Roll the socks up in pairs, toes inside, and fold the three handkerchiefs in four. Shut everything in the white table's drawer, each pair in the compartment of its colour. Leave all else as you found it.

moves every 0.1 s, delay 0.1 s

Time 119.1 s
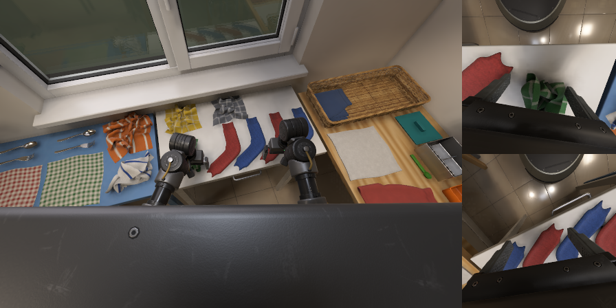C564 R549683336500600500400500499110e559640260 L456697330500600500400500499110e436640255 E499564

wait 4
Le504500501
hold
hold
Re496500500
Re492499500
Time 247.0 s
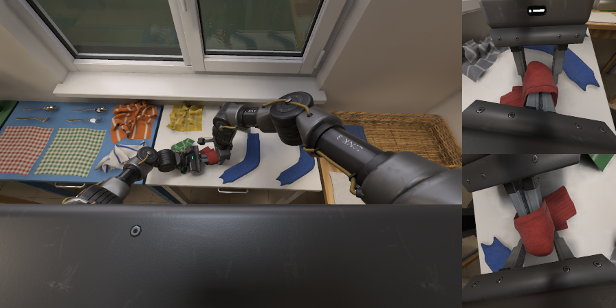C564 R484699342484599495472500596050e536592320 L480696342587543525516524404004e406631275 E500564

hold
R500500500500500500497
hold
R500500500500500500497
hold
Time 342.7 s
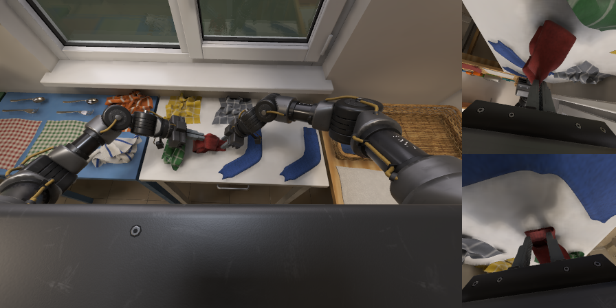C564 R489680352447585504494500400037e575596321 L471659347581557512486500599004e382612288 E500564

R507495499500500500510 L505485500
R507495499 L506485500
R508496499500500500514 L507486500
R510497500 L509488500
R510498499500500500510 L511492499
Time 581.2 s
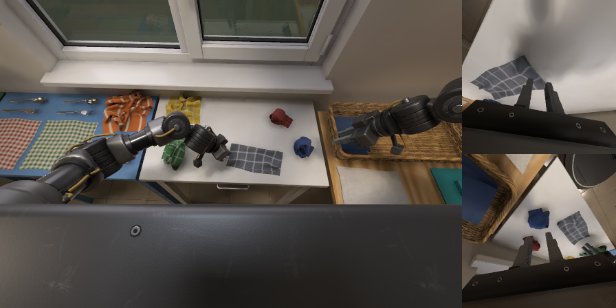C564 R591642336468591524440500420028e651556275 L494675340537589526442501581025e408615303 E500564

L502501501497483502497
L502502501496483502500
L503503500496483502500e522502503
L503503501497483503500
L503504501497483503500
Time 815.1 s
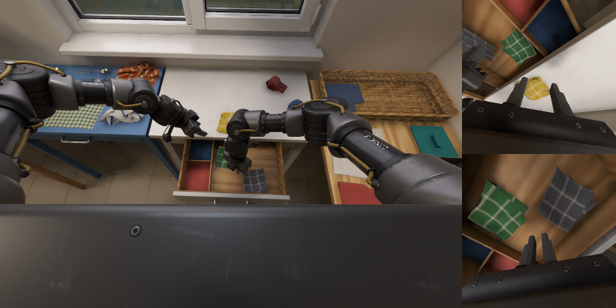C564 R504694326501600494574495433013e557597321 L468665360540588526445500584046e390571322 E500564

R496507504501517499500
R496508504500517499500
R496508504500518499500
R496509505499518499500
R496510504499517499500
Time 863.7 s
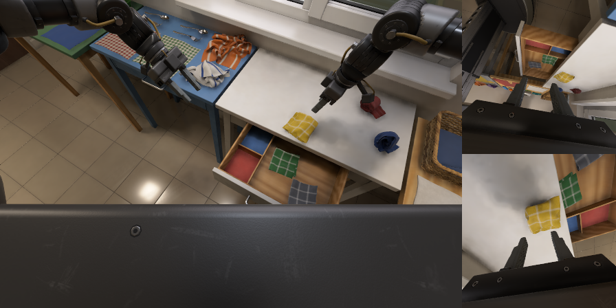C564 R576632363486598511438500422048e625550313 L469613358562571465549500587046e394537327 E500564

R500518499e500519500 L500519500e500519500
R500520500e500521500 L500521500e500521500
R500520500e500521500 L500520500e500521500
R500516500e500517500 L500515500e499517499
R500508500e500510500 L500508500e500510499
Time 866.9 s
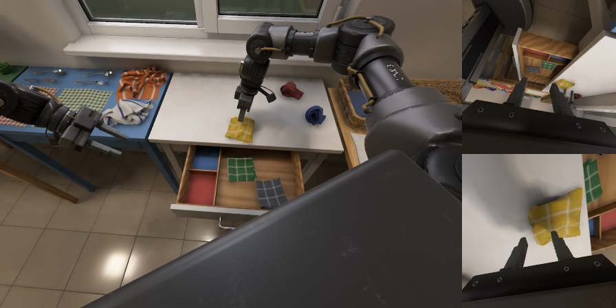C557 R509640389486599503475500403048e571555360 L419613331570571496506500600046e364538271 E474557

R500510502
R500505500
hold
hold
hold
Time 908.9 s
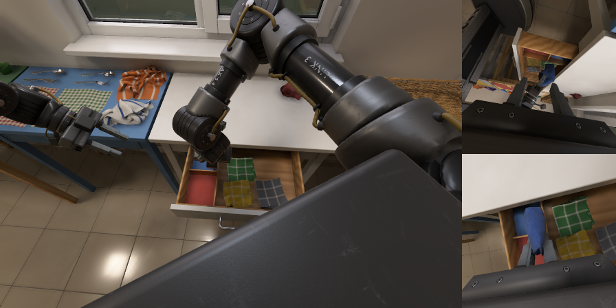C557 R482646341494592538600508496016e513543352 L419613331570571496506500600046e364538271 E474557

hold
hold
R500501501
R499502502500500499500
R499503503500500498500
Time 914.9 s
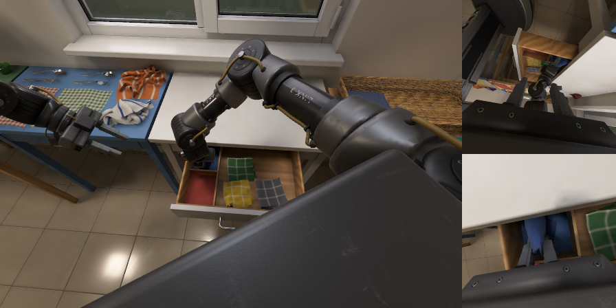C557 R467670355495592538600507497016e512565350 L419613331570571496506500600046e364538271 E474557

R496504502e504509500
R497504501500499501500
R498505501501499501500
R497504501
R497505500500499501500
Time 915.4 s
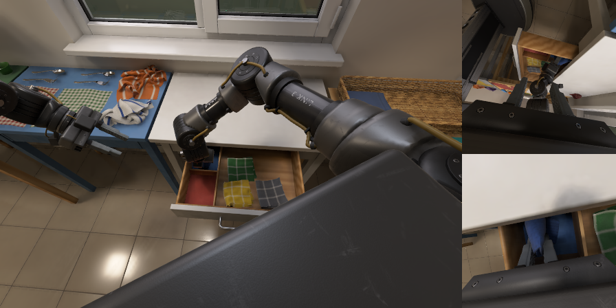C557 R466673356493592538600509497016e513569350 L419613331570571496506500600046e364538271 E474557

R497505500
R498505501500500501500
R498505501500500502500
R499505500
R499503500
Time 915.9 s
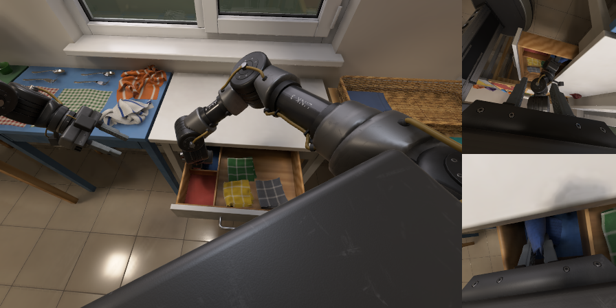C557 R464675356491592538599511498016e514571350 L419613331570571496506500600046e365538271 E474557

R499501500
hold
hold
R501501500500499500509
R502502500500499500518
R502501500
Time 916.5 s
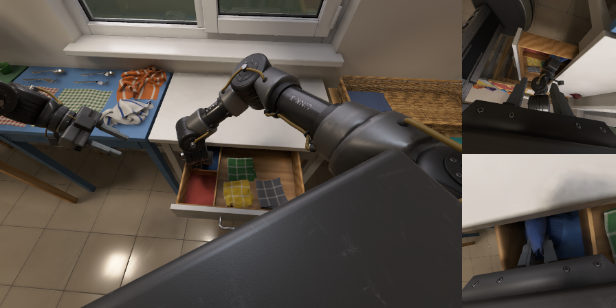C557 R464676356490592538599511498016e514572350 L419613331570571496506500600046e365538271 E474557

R502500500500500500520
R503500500
R504500499500500500508
R504500499
R504499500500500500507
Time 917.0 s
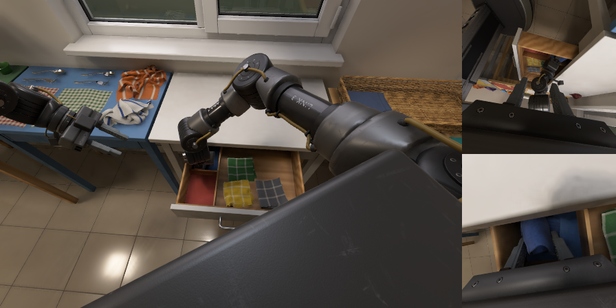C557 R466677356490592538599511498050e515572350 L419613331570571496506500600046e365538271 E474557

hold
R502500500
hold
R501499500
R501496498
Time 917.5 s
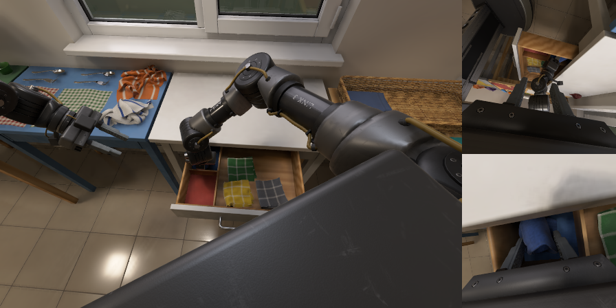C557 R467677356490592538599511498057e516572351 L419613331570571496506500600046e365538271 E474557

R500491495
R500487493
R500485492
R500484491
R500484490
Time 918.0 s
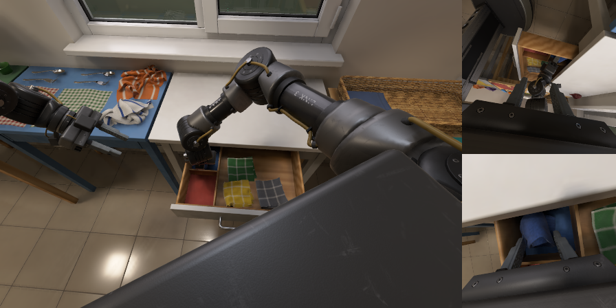C557 R467672354490592538599511499057e516569351 L419613331570571496506500600046e365538271 E474557

R501484490
R501484490
R501484490
R501485490e493486499
R502485489e492486498
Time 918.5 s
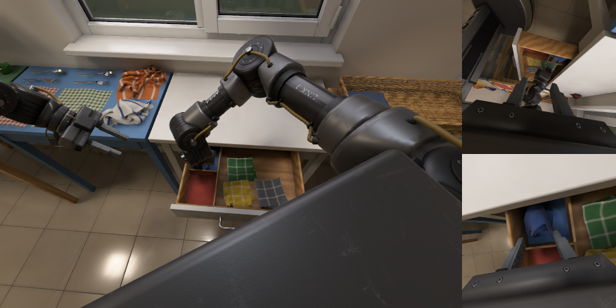C557 R467664349490592538599512499057e514563352 L419613331570571496506500600046e365538271 E474557

R502485489e495490499
R502486488e495491499
R502485489
R502486488e489484495
R503486487e487479495
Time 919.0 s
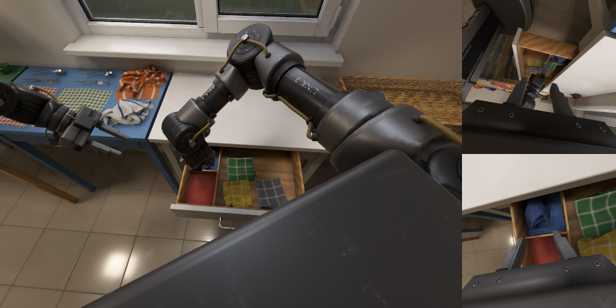C557 R468655342490592538599512499057e511557351 L419613331570571496506500600046e364538271 E474557

R503487486499501499500e488482495
R503487486498501498500e491486495
R503488486498501498500e488484494
R503488486498500498500e487480492
R503492488e490483493
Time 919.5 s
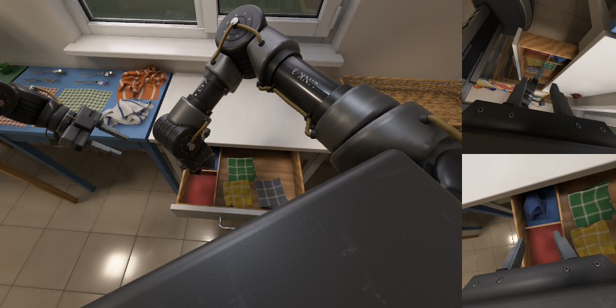C557 R470648335492593536599510497057e505548348 L419613331570571496506500600046e365538271 E474557

R502494491499500499500e493491495
hold
hold
hold
hold
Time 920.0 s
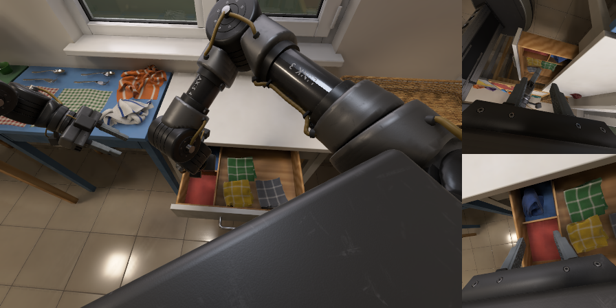C557 R471645331493593535600508497057e502543346 L419613331570571496506500600046e365538271 E474557

R505491505499502499504
R512482512498504499509
R518475519498505499500
R523473524498505499509
R526475528498506498500
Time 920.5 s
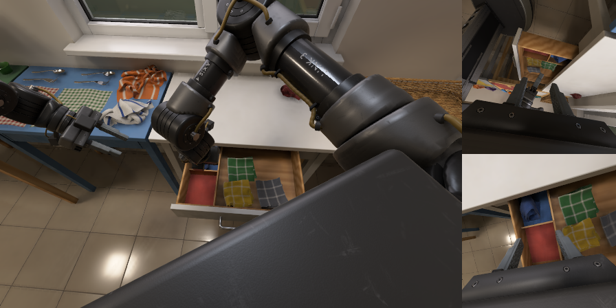C557 R475639336496594533599507492066e509537350 L419613331571571496506500600046e365538271 E474557

R528481530497507498504
R530486532497508499500
R531490533498508499503e543489511
R532492534498507499500e541491508
R532493533498507499503
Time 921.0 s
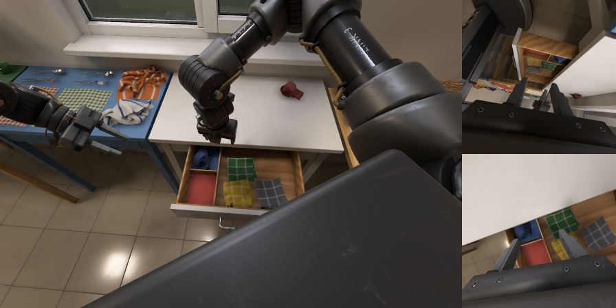C557 R490629352502596529598504479078e531528357 L419613331570571496506500600046e364538271 E474557

R532493533499507500500
R533495533499507499504
R533496533498507499500
R532497533498507499503
R532497533499507499500e530498499
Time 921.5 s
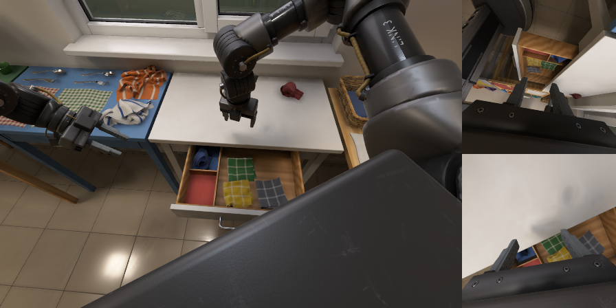C557 R507626370507597525594502467085e553527359 L419613331570571496506500600046e364538271 E474557

R532497533499507499500e526498498
R532498533499507500500e524501498
R532500534499507500503e522503498
R532501534499506500500
R531501534499506500500
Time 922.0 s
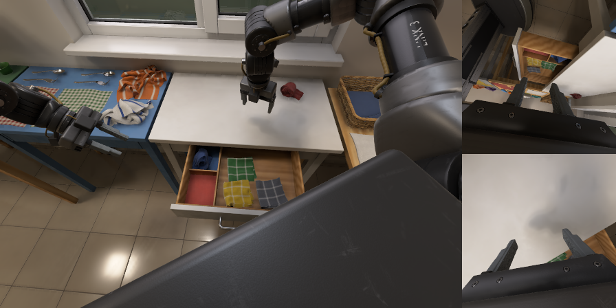C557 R525625388511597521589500455091e567527359 L419613331570571496506500600046e364538271 E474557

R531502533500506500500
R532502533500507500500
R531503534500507501500
R531504534500506501503e509517501
R531505534499506500500e503519502
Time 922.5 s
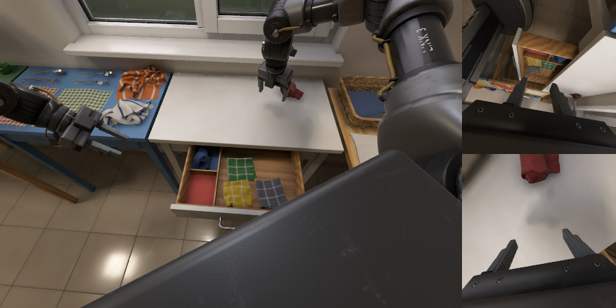C557 R541627406512598518583500445091e574531358 L419613331570571496506500600046e364538271 E474557

R530505532499506500504e495514503
R523504526500505500500
R516503518501503500500
R507501509
hold
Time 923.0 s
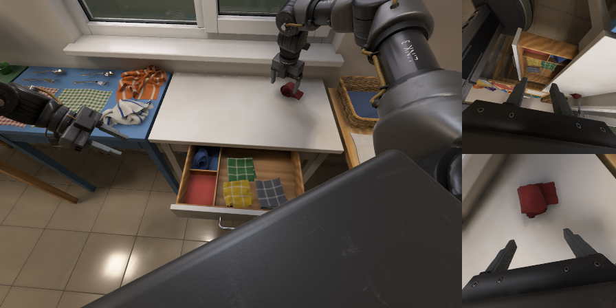C557 R555629421513598516578500437095e572539359 L419613331570571496506500600046e364538270 E474557

hold
hold
R500500500
R502500502
R503500503
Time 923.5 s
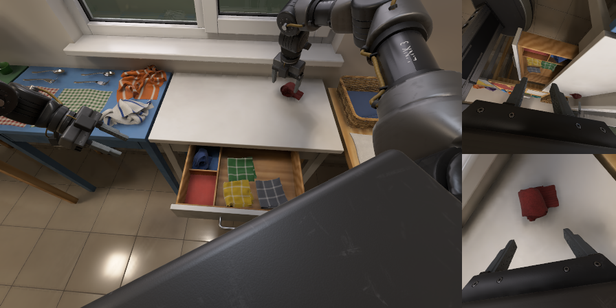C557 R556629422513598516578500437095e572539360 L419613331570571496506500600046e365538271 E474557

R503501504
R503501505
R503501505500499500500
R503501505
R503501504e497507501
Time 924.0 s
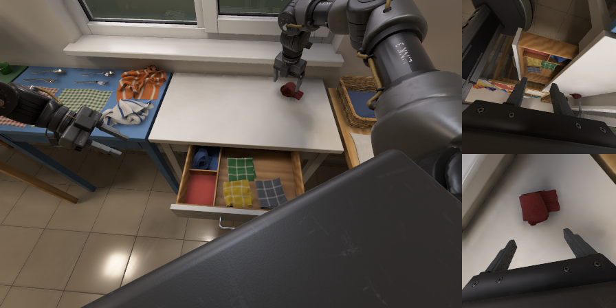C557 R558630424513598516578500438095e571540360 L419613331570571496506500600046e364538271 E474557

R503501504e499508501
R504502504
R503501505501499499500
R503502505
R503501504
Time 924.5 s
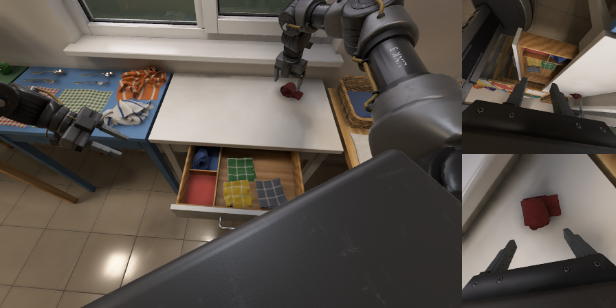C557 R559631427513598517579500439095e569543360 L419613331570571496506500600046e364539271 E474557

R503502504
R503502504500499500500
R503502504
R503502504
R503503504
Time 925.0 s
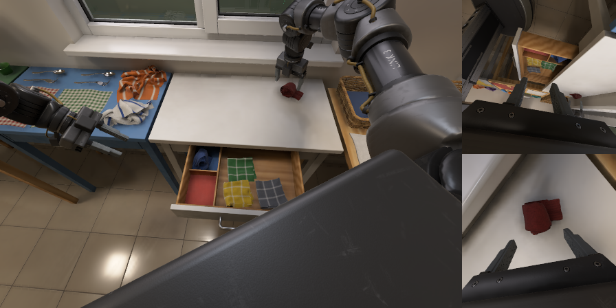C557 R561632429513598517579500439095e567545361 L419613331570571496506500600046e364539271 E474557

R503503504501499500500
R503503504501499500503
R503503504
R502503504
R502503503500499500500
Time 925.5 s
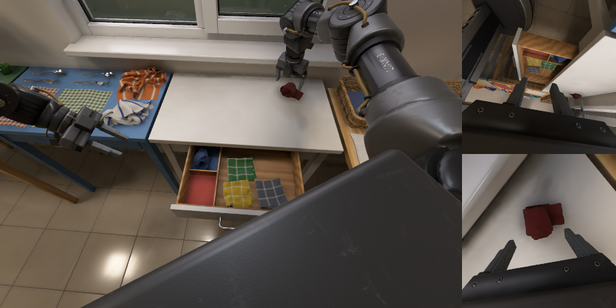C557 R562634431513598518580500440098e565547361 L419613331570571496506500600046e364539271 E474557

R502504503
R503504503
R503504503
R503504504
R502504503500499499500
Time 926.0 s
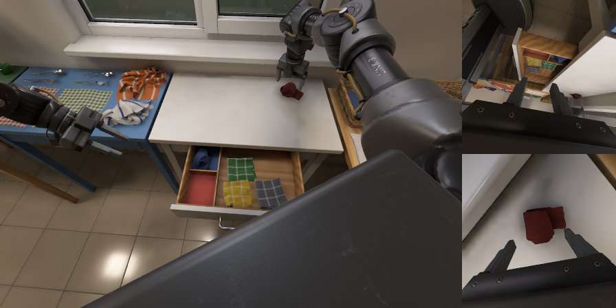C557 R564636433513598518581500441098e563550362 L419613331570571496506500600046e364539271 E474557

R502505503501499499500
R501504502
R502504502e495510500
R502505502e492512500
R502506502e493509500
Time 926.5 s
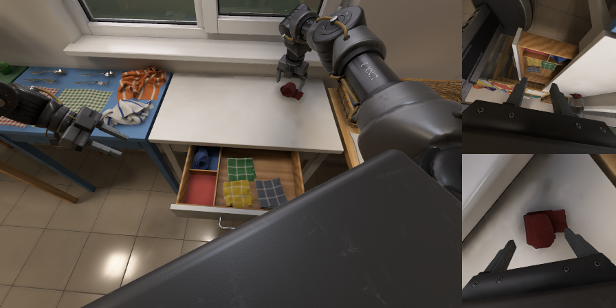C557 R565638435513597519581500441098e560553362 L419613331570571496506500600046e364538271 E474557

R501505502
R501505502
R502505502
R501505501
R501506501
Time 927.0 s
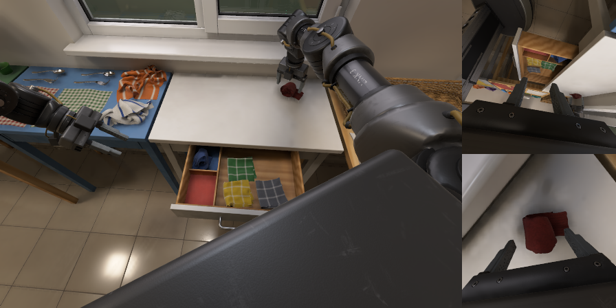C557 R566641436514597518581500441098e556558361 L419613331570571496506500600046e364538271 E474557

R501506501
R501505501
R501505501
R501505501501500499500
R500506501
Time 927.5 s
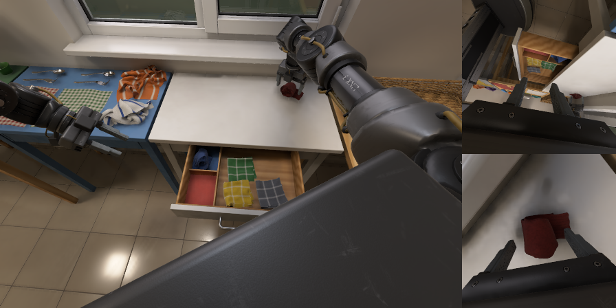C557 R566644436514597519581500441098e554562361 L419613331570571496506500600046e364538271 E474557

R501505501
R500505501
R501505501
hold
hold
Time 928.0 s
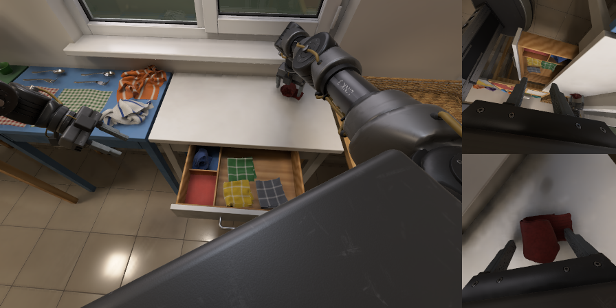C557 R567647437514597519581500441098e552565360 L419613331570571496506500600046e365538271 E474557

hold
hold
R500499500500500500497
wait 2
R499500500501500500497
hold
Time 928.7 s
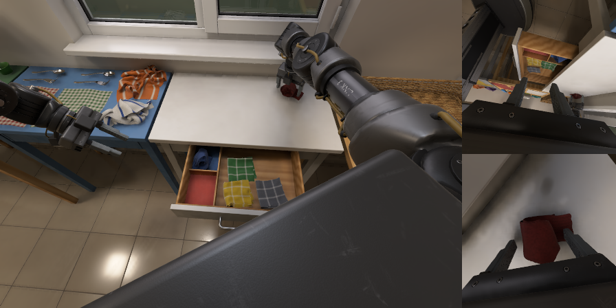C557 R567647437514597519581500441095e552566360 L419613331570571496506500600046e364538271 E474557

R500499500500500500497
hold
R500500499500500500497
hold
R500500500500500500497
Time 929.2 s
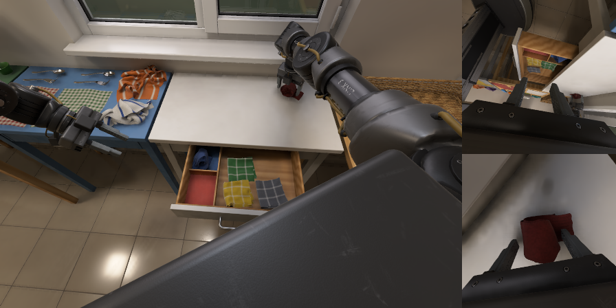C557 R566647437514597520581500441086e553565360 L419613331570571496506500600046e364538271 E474557

hold
R500500500500500500497
hold
R500499500500500500497
hold
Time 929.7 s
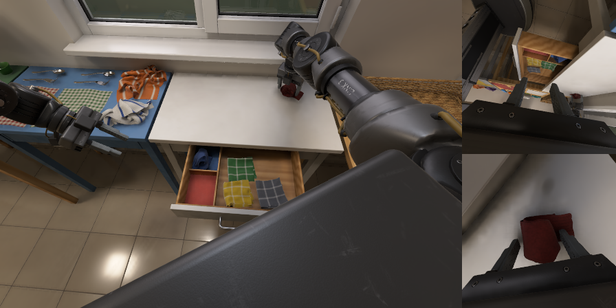C557 R566647437514597520581500441080e553565360 L419613331570571496506500600046e365538271 E474557

R500500500500500500497
hold
R500500500500500500497
hold
R500499499500500500497
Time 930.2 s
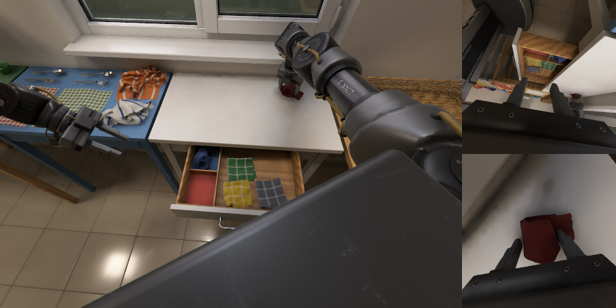C557 R566647437514597520581500441071e552565360 L419613331570571496506500600046e364538271 E474557

hold
R500500500500500500497
hold
R500500500500500500497
hold
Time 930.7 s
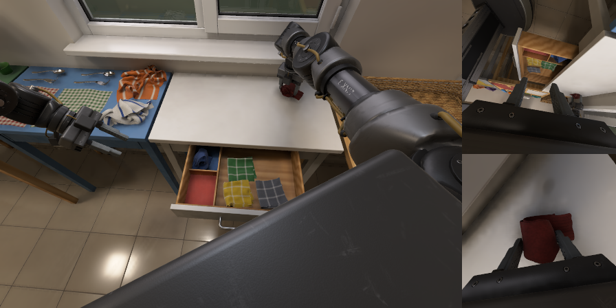C557 R566647437514597520581500441065e552565360 L419613331570571496506500600046e364538271 E474557

R500499500500500500497
hold
R500500500500500500497
hold
R500500500500500500497
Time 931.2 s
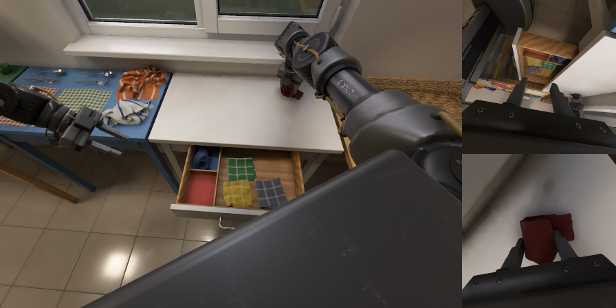C557 R566647437514597520581500441056e552565360 L419613331570571496506500600046e364538271 E474557

hold
R500500499500500500497
hold
R500500500500500500497
hold
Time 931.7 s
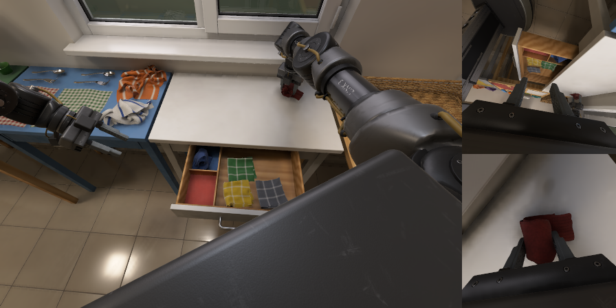C557 R566647437514597520581500441050e552565360 L419613331570571496506500600046e364538271 E474557

R500500500500500500497
hold
R500499500500500500497
hold
R500500500500500500497
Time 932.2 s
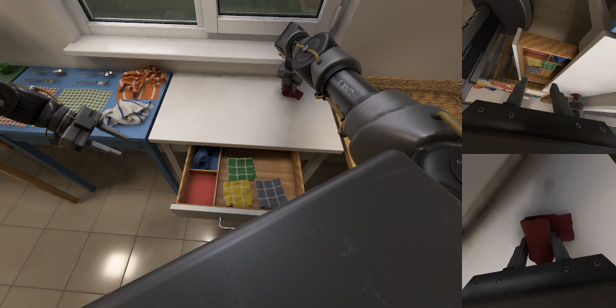C557 R566647437514597519581500441042e552565360 L419613331570571496506500600046e364538271 E474557

hold
R500500500500500500497
hold
R500500500500500500497
hold
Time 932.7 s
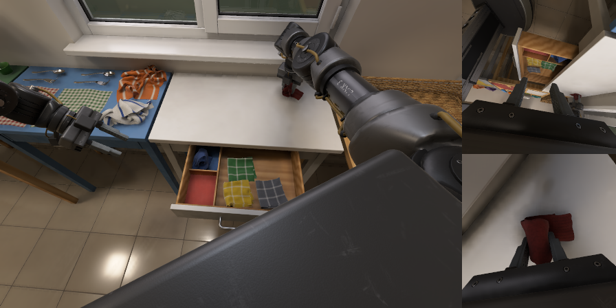C557 R566647437514597519581500441036e552566360 L419613331570571496506500600046e364538271 E474557

R500500499500500500497
hold
R501500500500500500497
hold
R500500500500500500497
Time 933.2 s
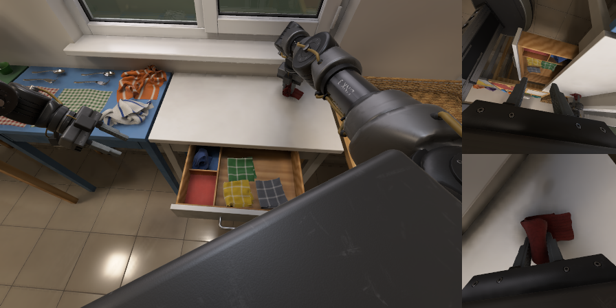C557 R566647437514597520581500441027e552565360 L419613331570571496506500600046e364538271 E474557

hold
R500500500500500500497
hold
R500501500500500500497
hold
